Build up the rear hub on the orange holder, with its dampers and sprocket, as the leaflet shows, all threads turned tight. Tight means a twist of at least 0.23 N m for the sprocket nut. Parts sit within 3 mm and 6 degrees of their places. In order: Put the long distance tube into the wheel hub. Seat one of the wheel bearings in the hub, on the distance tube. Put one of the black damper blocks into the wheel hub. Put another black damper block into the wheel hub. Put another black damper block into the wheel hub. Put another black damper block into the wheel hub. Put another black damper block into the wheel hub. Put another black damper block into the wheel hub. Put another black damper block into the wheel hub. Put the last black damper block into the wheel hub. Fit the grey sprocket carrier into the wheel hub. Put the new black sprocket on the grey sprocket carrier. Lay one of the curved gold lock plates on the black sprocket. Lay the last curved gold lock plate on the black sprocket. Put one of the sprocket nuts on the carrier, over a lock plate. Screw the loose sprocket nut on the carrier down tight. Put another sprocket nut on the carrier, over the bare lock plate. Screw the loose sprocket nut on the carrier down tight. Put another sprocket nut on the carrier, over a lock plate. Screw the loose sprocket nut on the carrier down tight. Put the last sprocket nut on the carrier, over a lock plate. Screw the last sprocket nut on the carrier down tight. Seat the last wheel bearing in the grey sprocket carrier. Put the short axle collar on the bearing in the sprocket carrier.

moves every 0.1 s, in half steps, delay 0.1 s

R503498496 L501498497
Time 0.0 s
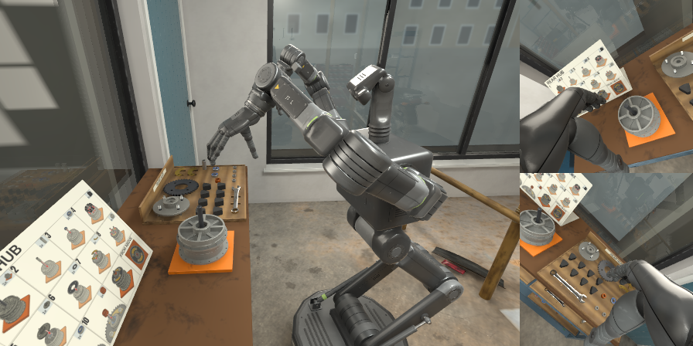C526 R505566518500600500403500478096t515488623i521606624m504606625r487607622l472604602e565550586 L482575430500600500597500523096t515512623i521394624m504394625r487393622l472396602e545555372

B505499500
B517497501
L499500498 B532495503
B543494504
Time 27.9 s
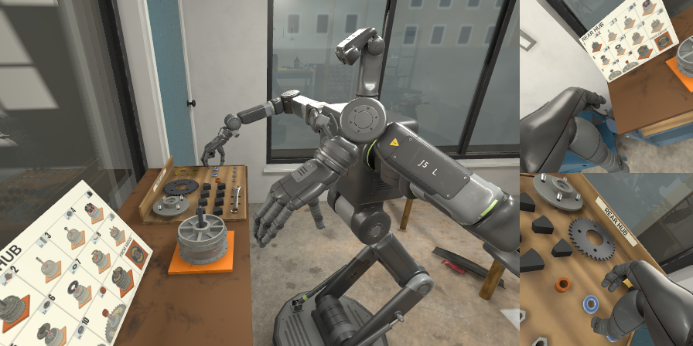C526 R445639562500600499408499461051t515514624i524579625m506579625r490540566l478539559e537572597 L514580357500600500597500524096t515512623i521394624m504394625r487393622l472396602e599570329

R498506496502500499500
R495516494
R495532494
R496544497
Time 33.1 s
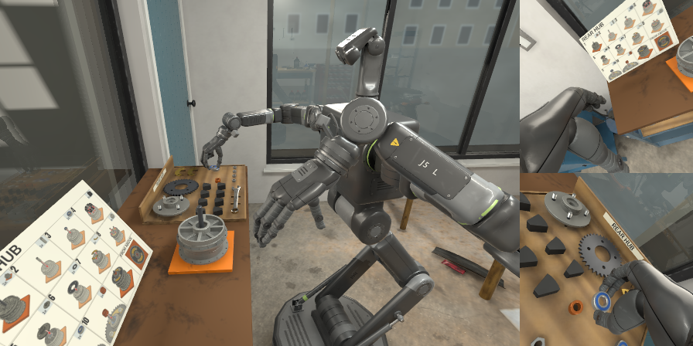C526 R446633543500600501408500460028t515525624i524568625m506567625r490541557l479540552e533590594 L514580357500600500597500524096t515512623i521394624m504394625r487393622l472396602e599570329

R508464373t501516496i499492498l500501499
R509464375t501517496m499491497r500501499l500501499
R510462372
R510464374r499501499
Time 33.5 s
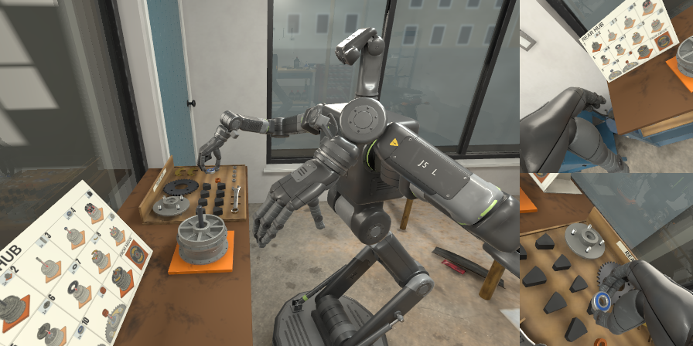C526 R447626518500600501408500461027t515525624i524568625m506567625r490542556l478541551e520603582 L514580357500600500597500524096t515512623i521394624m504394625r487393622l472396602e598570329

R509464370
R510464372
R510464374
R511464376
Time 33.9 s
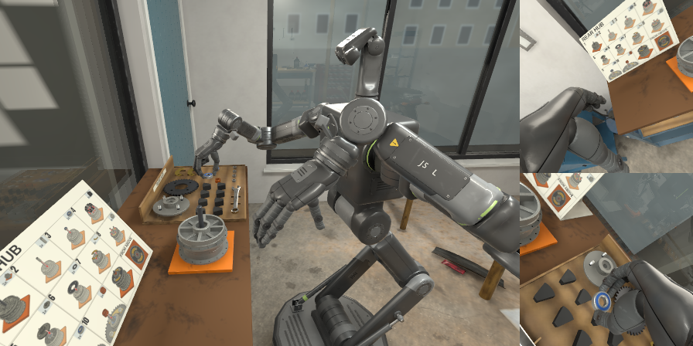C526 R450619492500600501408500461027t515525624i524568625m506567625r490542556l478541551e503609563 L514581356500600500597500524096t515512623i521394624m504394625r487393622l472396602e598570329

R510464377t502516496
R510464374t501514496i499493498m500493497
R511464376t501511497i499494498m501494498
R511464376
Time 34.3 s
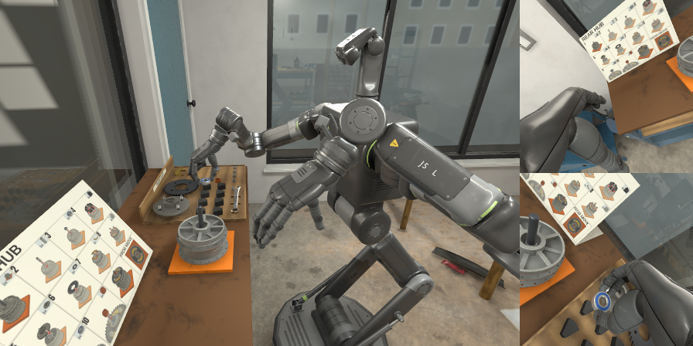C526 R452612467500600501408501461028t515525624i524567625m506567625r490542556l478541551e490607540 L514581356500600500597500524096t515512623i521394624m504394625r487393622l472396602e598570329

R510468374t501512497i499495499
R511478376
R510486378t501513497e479456405
R510492385498498501500t501515497i499493499m499493498e480436425
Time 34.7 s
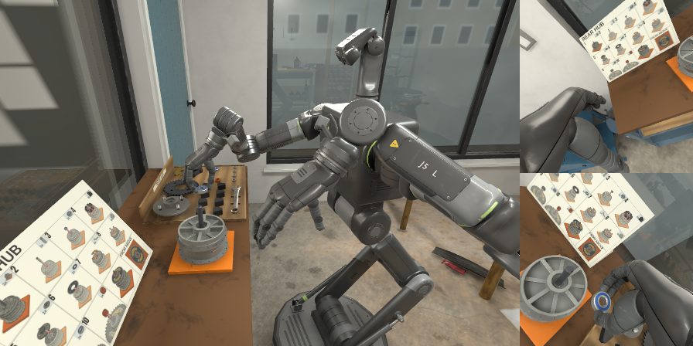C526 R454607441501600501408501460028t515525624i524568625m507567625r490542556l478541551e485601516 L514581356500600500597500524096t515512623i521394624m504394625r487393622l472396602e598570329

R507494411t501516496i499493498m499492497e484436450
R507498443t501517496i499492498e489452470
R504498473m500491497e493470486
R501498493
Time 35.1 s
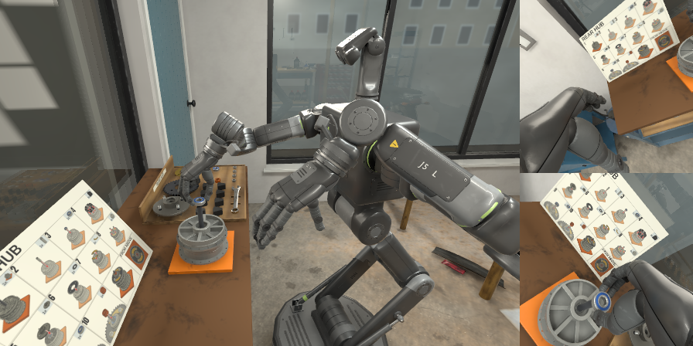C526 R455607427500600501408501460027t515525624i524567625m506567625r490542556l478541551e482590509 L514581356500600500597500524096t515512623i521394624m504394625r487393622l472396602e598570329

Rt501513497i499494499m500493498
Rt501512498i499495499m500494498
hold
hold
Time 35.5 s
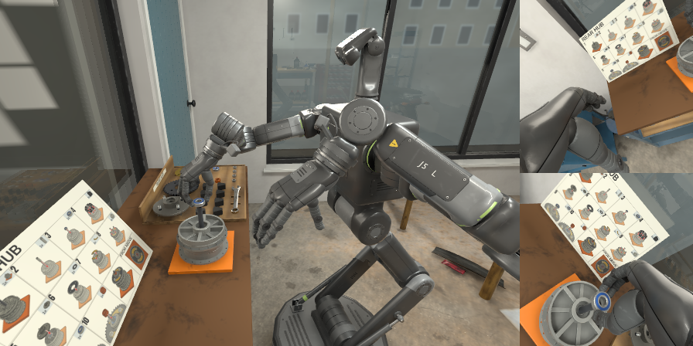C526 R455607426500600500408500460028t515525625i524568625m506567625r490542556l478541551e482590509 L514581356500600500597500524096t515512623i521394624m504394625r487393622l472396602e598570329

Rt501512497
R503496505
hold
R503498505
hold
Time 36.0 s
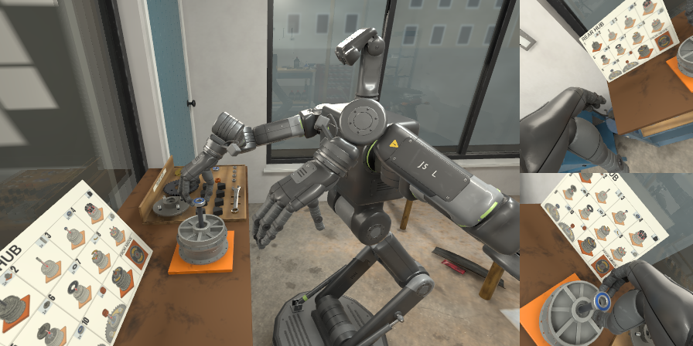C526 R455607427500600500408500460028t515525624i524568625m506567625r490542556l478541551e482590510 L514581356500600500597500524096t515512623i521394624m504394625r487393622l472396602e598570329

hold
hold
R499504503
R499514503e498494505
R500530504e498494514
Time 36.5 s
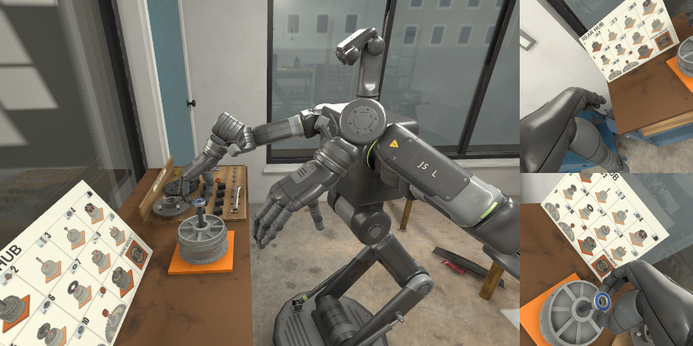C526 R455608427500600501408500460028t515525624i524568625m506567625r490542556l478541551e482590510 L514581356500600500597500524096t515512623i521394624m504394625r487393622l472396602e598570329

R500538504e500504513
R502546504e503516510
R502550504e505526506
R501546502i499493498
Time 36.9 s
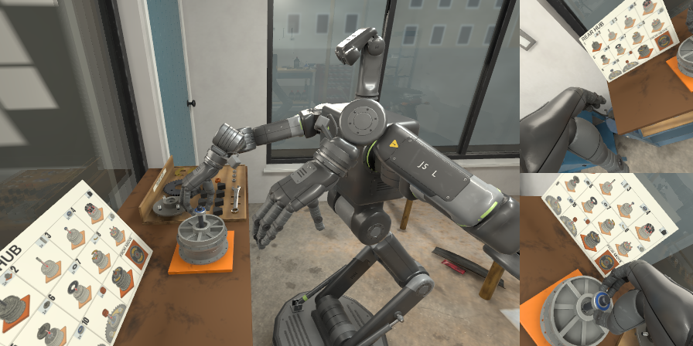C526 R455617427500600500408500460028t515525624i524568625m506567625r490542556l478541551e482592513 L514581356500600500597500524096t515512623i521394624m504394625r487393622l472396602e598570329

R501546502t500512497
R501536502t500513497m500493497
R502524504t500512498i499494499m500494498
R502510504
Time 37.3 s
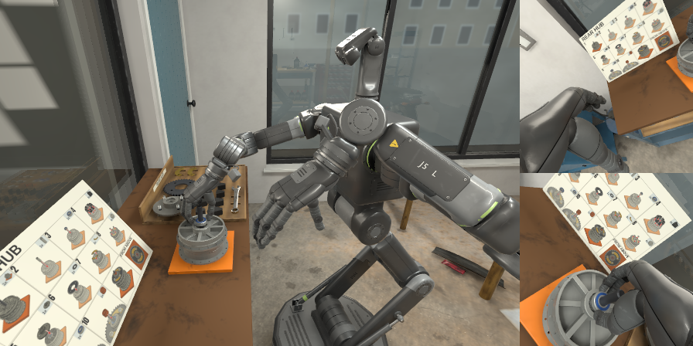C526 R455625427500600500408500460028t515525624i524568625m506567625r490542556l478541551e484597514 L514581356500600500597500524096t515512623i521394624m504394625r487393622l472396602e598570329

hold
hold
Rt501509498i499495499m500495499
Rt500503499i500498499m500498499
Rt500499500i500501500m500501500
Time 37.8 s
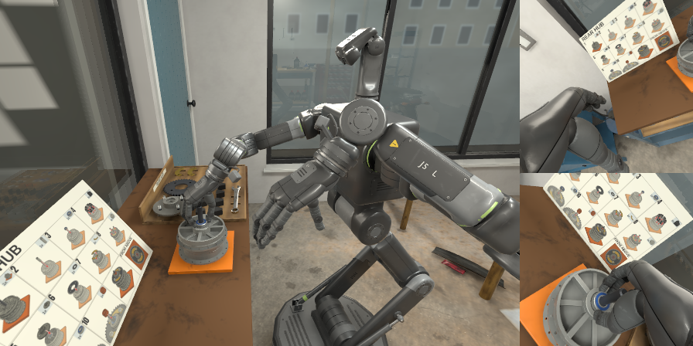C526 R455625427500600500408500460028t515525625i524568626m506567626r490542556l478541551e484597514 L514581356500600500597500524096t515512623i521394624m504394625r487393622l472396602e598570329

Rt500499500i500501500
Rt500498500i500502500m500502500
Rt500498500i500502500m500502500
Rt500495500i500505500m500506500r500499501l500499501
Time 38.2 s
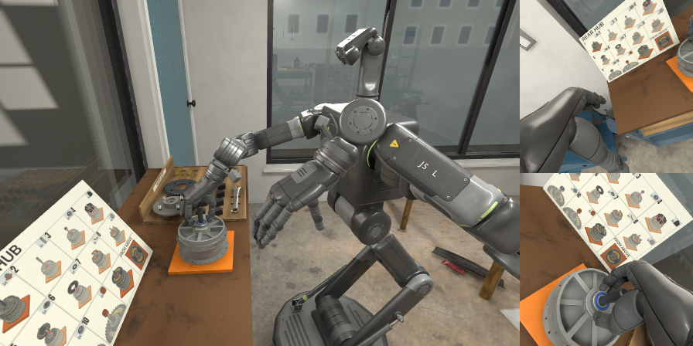C526 R455625427500600500408500460033t515522625i524570625m506570625r490542556l478541551e484597514 L514581356500600500597500524096t515512623i521394624m504394625r487393622l472396602e598570329

Rt500496500i500506500r501497503l501498503
Rt500498500i500503500r500498506l501498505
hold
Ri500499500r500500503
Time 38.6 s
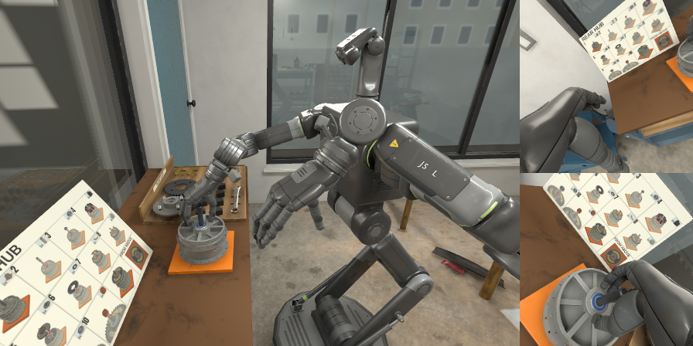C526 R455625427500600500408500460041t515519625i524575625m506574625r490540561l479539555e484597514 L514581356500600500597500524096t515512623i521394624m504394625r487393622l472396602e598570329

Rr500500502l500500502
Rr500500502
Rm500499500r500500502l500500502
Rr500500502
R501498502t500501500r500500502l501500502
R501490502t500498500i500502500m500502500
R501476502
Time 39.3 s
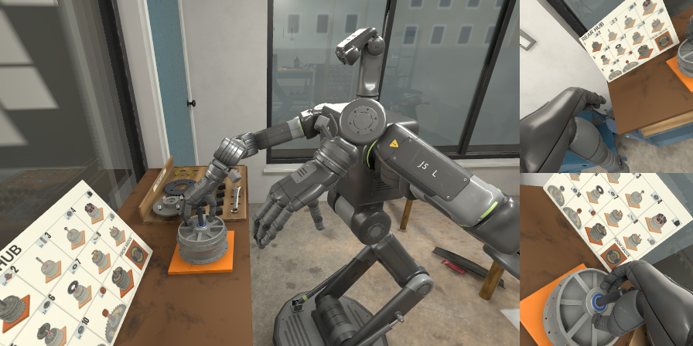C526 R455625427500600500408500460041t515519625i524575625m506574625r490540566l479539559e484597514 L514581356500600500597500524096t515512623i521394624m504394625r487393622l472396602e598570329

R500450504
R500422509
R494410532500496500500
R486426565500486500500e490464556
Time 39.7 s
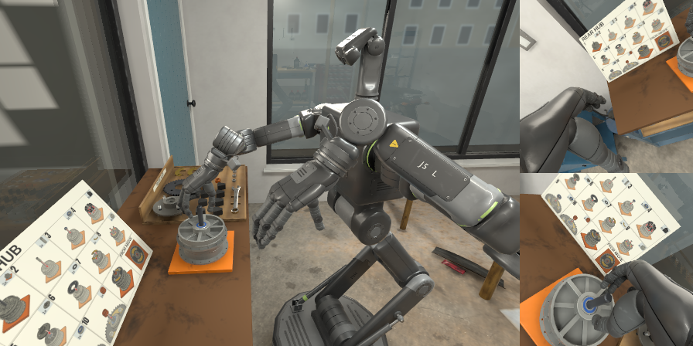C526 R455612429500600500409500459044t515517625i524576625m506576626r490540566l479539560e482591514 L514581356500600501597500524096t515512623i521394624m504394625r487393622l472396602e598570329

R475460598500472500500e498484599
R469496616500458500500
R468530619499448498500
R472554613499444498500
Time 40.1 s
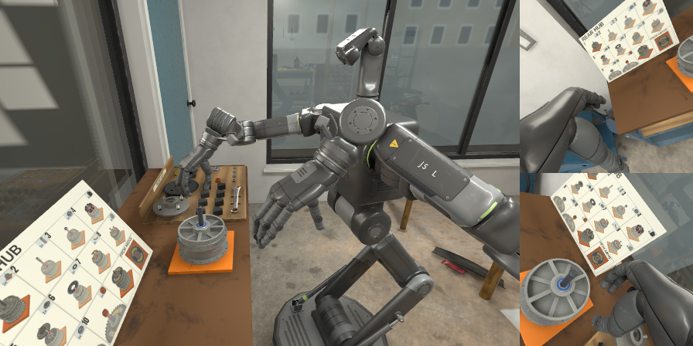C526 R449610450500600500423500437045t515517625i524576625m506576626r490540566l479539560e484591537 L514581356500600500597500524096t515512623i521394624m504394625r487393622l472396602e598570329

R474570605500444500500
R474576600500444500500
R476580595500448500500
R479580582498454501500
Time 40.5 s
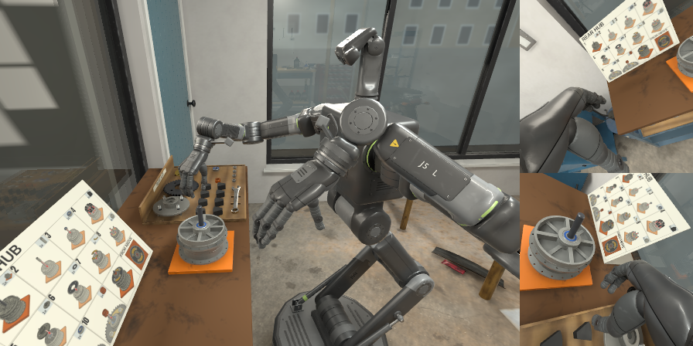C526 R444625470500600500452500412045t515517625i524576625m506576626r490540566l479539560e493598555 L514581356500600501597500524096t515512623i521394624m504394625r487393622l472396602e599570329

R484574562498466501500
R492554533500482500500
R499534512
R500514500
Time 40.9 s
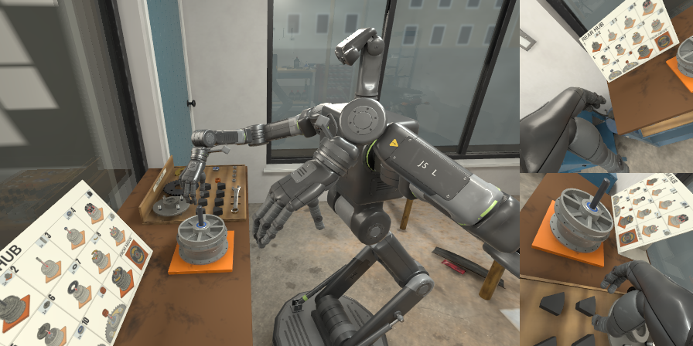C526 R441636478500600500466500406045t515517625i524576625m506576626r490540566l479539560e496601559 L514581356500600500597500524096t515512623i521394624m504394625r487393622l472396602e599570329

hold
hold
hold
R502506499500498500500
R503518496
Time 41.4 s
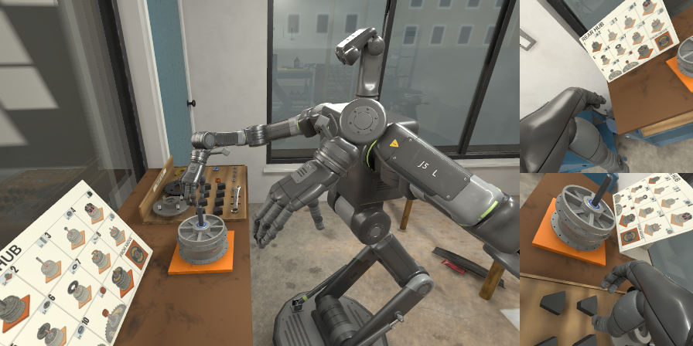C526 R441637478500600500466500406045t515517625i524576625m506576626r490540566l479539560e497602559 L514581356500600500597500524096t515512623i521394624m504394625r487393622l472396602e599570329

R502534499500498500500
R501544502
R501540502
R502528499
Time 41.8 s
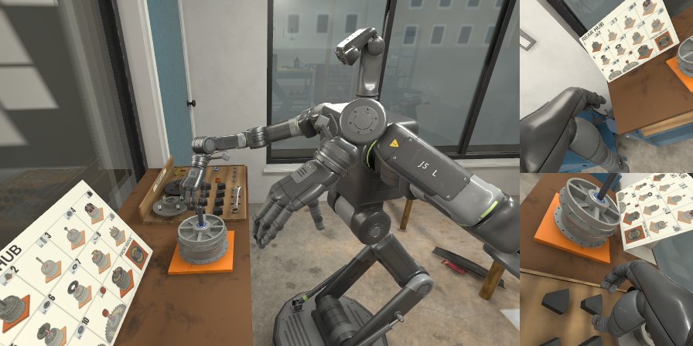C526 R442644477500600500467500406045t515517625i524576625m506576626r490540566l479539560e498605558 L514581356500600500597500524096t515512623i521394624m504394625r487393622l472396602e599570329

R500512500
R501504502
hold
hold
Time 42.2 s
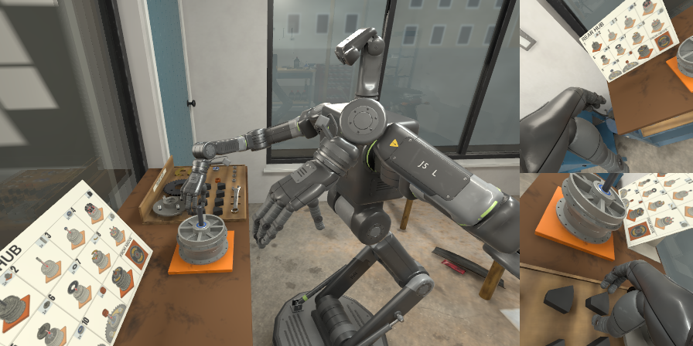C526 R442647477500600500467500406045t515517625i524576625m506576626r490540566l479539560e498606558 L514581356500600500597500524096t515512623i521394624m504394625r487393622l472396602e599570329

hold
Rt500506500i500495500m500495500
hold
Rt500506500i500495500m500495500
Rt500506500i500495500m500495500
Rt500505500i500495500m500495500
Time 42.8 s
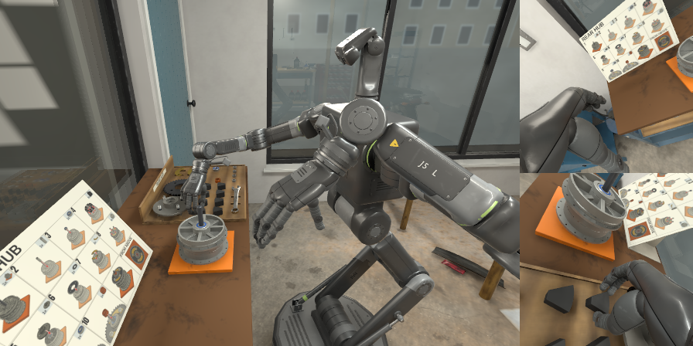C526 R442647477500600500467500406033t515523625i524571625m506571626r490540566l479539560e498606558 L514581356500600500597500524096t515512623i521394624m504394625r487393622l472396602e599570329

Rt500505500i500495500m500494500
Rt500500499i500494500m500499500
Rt500504499i499498500m500498499
Rt501510498i499497499m500496498r500500499l500500499
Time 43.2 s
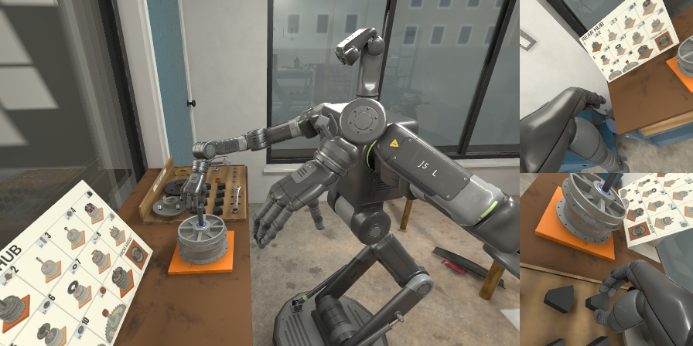C526 R442647477500600500467500406027t515525625i524566626m506568626r490540566l479539560e498606558 L514581356500600500597500524096t515512623i521394624m504394625r487393622l472396602e599570329

Rt501514497i499497498m500495498r500500497l500500497
R501492502t501512497i499496498
R500476500i499495498m500494498r500500497l501500497
R502450495500506500500i499494499r500500497
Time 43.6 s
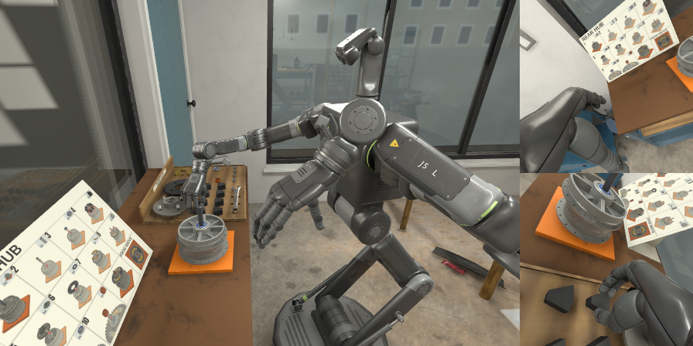C526 R442646477500600500467500406024t515528624i524567625m506567625r490540563l479539557e498605558 L514581356500600500597500524096t515512623i521394624m504394625r487393622l472396602e599570329

R504420485500516500500l501501498e485466501
R510402466500536500500r500500497l500500498e479470490
R517400445500560500500e471476470
R521404427500578500500t501513497i499494498m500493498r500501497l500500498e461480441
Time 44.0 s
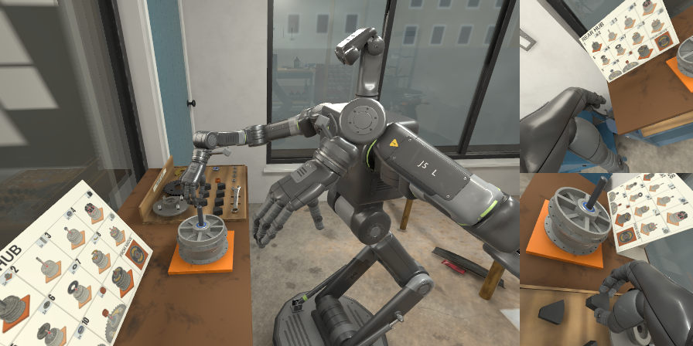C526 R443631473500600500452500412024t515528624i524566625m506567625r490540560l479539554e494600556 L514581356500600500597500524096t515512623i521394624m504394625r487393622l472396602e598570329

R523402417500588500500t501514496i499493498l500501498
R522404411500590500500t501515496r500501498
R522410406500590500500r500501499l500501499
R520428407501582502500m500493497l500501499
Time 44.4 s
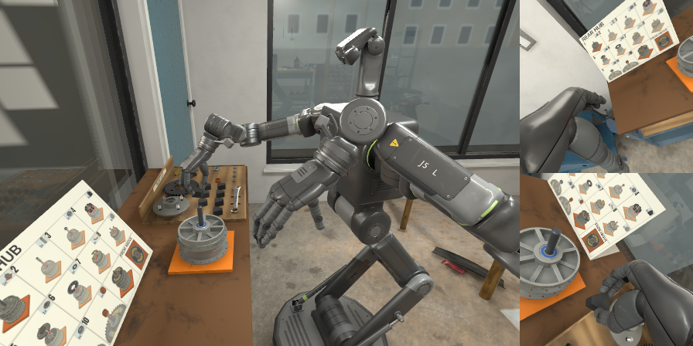C526 R447612456500600500411500454024t515528624i524566625m506567626r490541557l479540552e484593535 L514581356500600500597500524096t515512623i521394624m504394625r487393622l472396602e599570329

R515464414501564502500r499501499l500501499
R508512431502544499500
R503560461
R499578485500506500500t500510498i499495499m500495499r500502499
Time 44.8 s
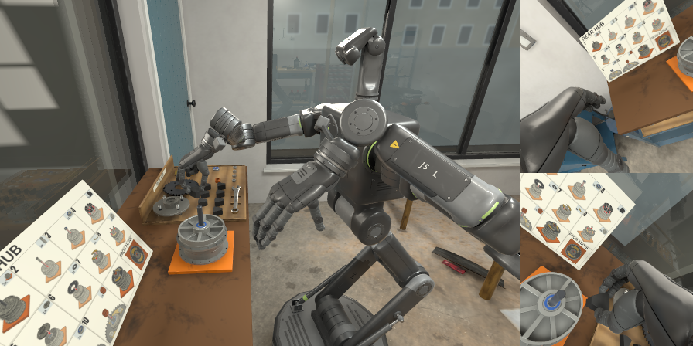C526 R450608440500600500400500493024t515528624i524566625m506567625r490542556l478541551e482591514 L514581356500600501597500524096t515512623i521394624m504394625r487393622l472396602e598570329

R500566500t500511498e507530505
R501536502
R503516501
hold
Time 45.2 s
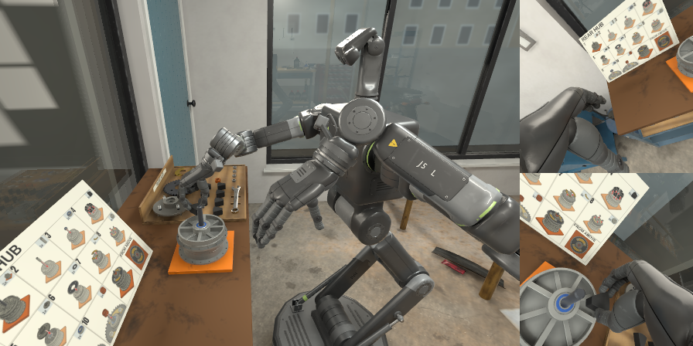C526 R449620439500600500400500494024t514528625i524566625m506567626r490543556l478541551e483596515 L513581356500600500597500524096t515512623i521394624m504394625r487393622l472396602e598570329

hold
hold
R502504504500504500500
R504512503500506500500
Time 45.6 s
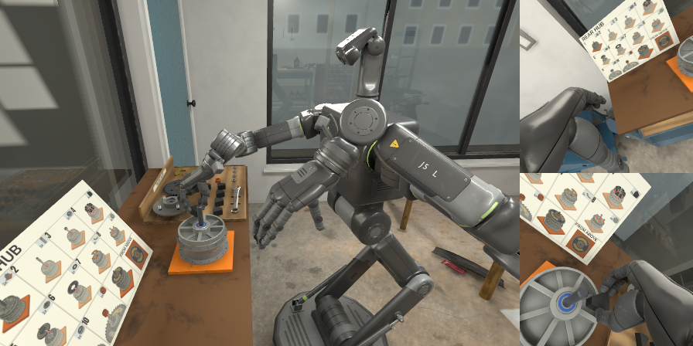C526 R450620438500600500400500494024t514528625i524566625m506567626r490543556l478541551e483596515 L514581356500600501597500524096t515512623i521394624m504394625r487393622l472396602e598570329

R503524501500506500500
R503532501500506500500
R501528502
R501518502
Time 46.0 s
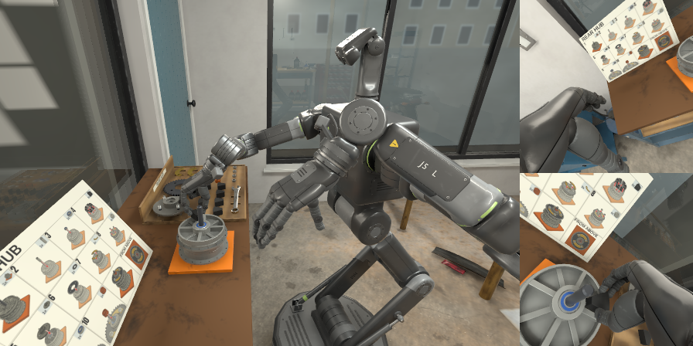C526 R450625438500600501400500498024t514528625i524566625m506567626r490543556l478541551e484599515 L514581356500600500597500524096t515512623i521394624m504394625r487393622l472396602e598570329

R502508504
R502502504
Rt502510498m500494498
hold
